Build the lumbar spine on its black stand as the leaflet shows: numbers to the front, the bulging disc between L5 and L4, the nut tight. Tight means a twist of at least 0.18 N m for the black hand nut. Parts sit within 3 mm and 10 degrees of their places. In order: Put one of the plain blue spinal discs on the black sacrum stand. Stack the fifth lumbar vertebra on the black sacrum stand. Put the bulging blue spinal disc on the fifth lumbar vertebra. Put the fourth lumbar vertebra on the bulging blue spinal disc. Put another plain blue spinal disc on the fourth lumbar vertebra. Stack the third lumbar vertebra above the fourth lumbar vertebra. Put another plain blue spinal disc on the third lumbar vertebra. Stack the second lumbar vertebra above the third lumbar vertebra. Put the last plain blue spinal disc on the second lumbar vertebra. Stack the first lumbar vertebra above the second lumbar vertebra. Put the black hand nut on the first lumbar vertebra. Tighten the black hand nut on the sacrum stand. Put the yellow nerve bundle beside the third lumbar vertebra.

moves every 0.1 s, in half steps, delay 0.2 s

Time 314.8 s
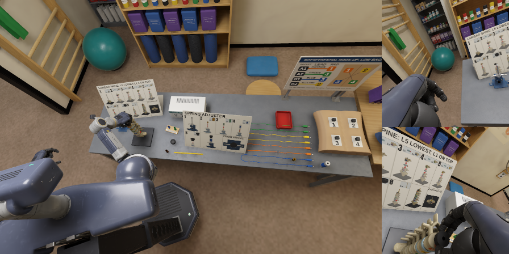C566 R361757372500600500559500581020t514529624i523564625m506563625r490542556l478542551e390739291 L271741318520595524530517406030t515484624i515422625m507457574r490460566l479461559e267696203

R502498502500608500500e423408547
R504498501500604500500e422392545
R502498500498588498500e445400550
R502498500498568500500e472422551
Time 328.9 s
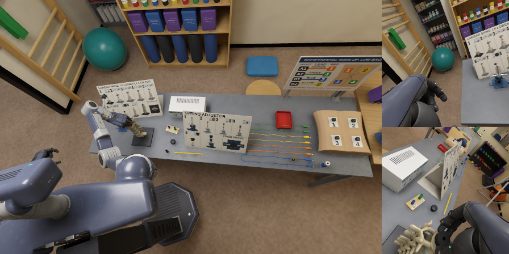C566 R361757372501600500598499480019t513528624i524562626m505563625r489543556l478542551e368714306 L270741318520595524530517406030t515484624i515422625m507457574r490460566l479461559e267696203

hold
hold
R500498500500498500500t503509498i499495499m500496499
R500498500500496500500t499500500i500499500m500500501
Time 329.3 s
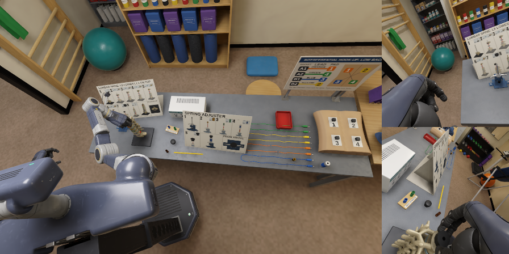C566 R361757372500600500595500469019t514528624i524563626m505563625r489543556l478542551e367708309 L271741318520595524529517406030t515484624i515422625m507457574r490460566l479461559e267696202

R502498500498484500500t500498500i500501500m500501500
R502498500498470500500t500497500i500502500m500503500
R500498500500448500500t500497499i500504499m500504499e499532456
R502498500500428500500t501495500i500508499m500506499r500499502l500499501
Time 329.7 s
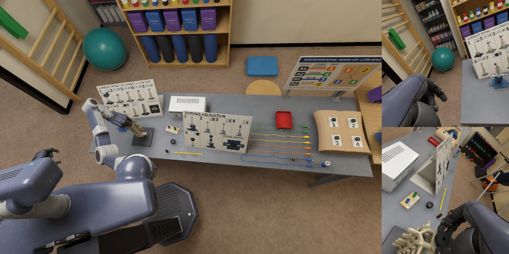C566 R361757372500600500597500477023t513526624i524564626m505564626r489543556l478542551e367709308 L271741318520595524529517406030t515484624i515422625m507457574r490460566l479461559e267696203

R504498497500412500500t501497500i499506499m501506499r501496503l501498505
R504498497500402500500m501503500r500499505l500499504
R502500498500400500500t501500500r500499503l501498504e544566436
R502500498500400500500r500501505l501499504
